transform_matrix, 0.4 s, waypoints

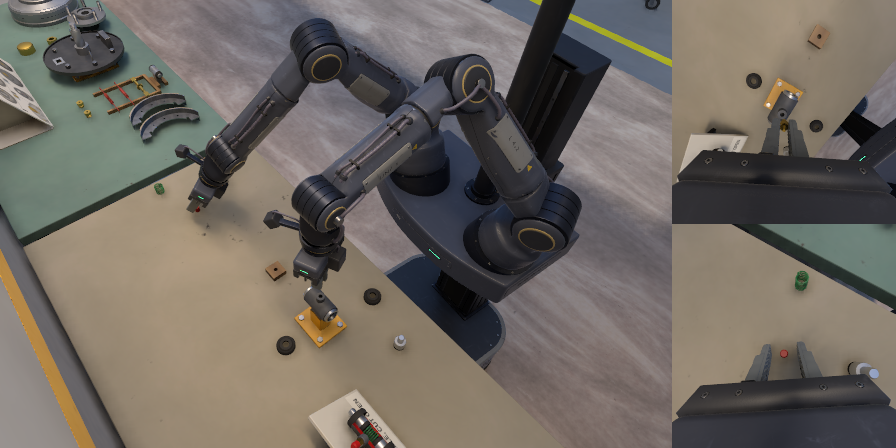R 586 -406 36, 37 -38 -85, -72 -70 0, 36. L 497 40 180, 1 -1 -100, -87 -49 0, 11. Base. Camera 751 431 946, -37 -50 -79, -82 57 2
right matrix: 0.592 -0.715 0.371 0.586 -0.607 -0.699 -0.379 -0.406 0.530 -0.001 -0.848 0.036; gripper: 0.036
left matrix: 0.494 -0.870 0.005 0.497 -0.870 -0.494 -0.006 0.040 0.008 -0.002 -1.000 0.180; gripper: 0.011
base: 0.000 0.000 0.000

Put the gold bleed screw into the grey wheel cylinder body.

right matrix: 0.592 -0.715 0.371 0.586 -0.607 -0.699 -0.378 -0.406 0.530 -0.001 -0.848 0.036
left matrix: 0.559 -0.829 0.002 0.497 -0.829 -0.559 -0.005 0.042 0.006 0.001 -1.000 0.160; gripper: 0.007
